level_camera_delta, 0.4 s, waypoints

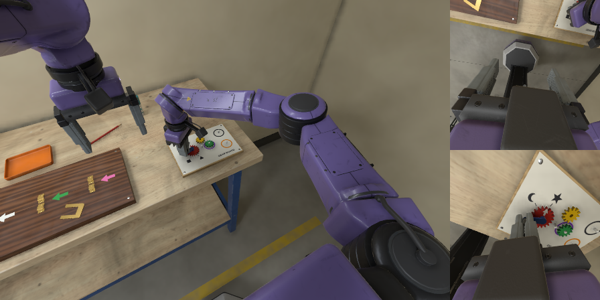R -142 565 475, 0 100 0, 33 0 95, 7. L -216 299 292, 0 100 0, 88 0 48, 94. Camera 612, 0 76 65, 100 0 0

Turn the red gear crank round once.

R482500532500500501497 L499500500500500500500
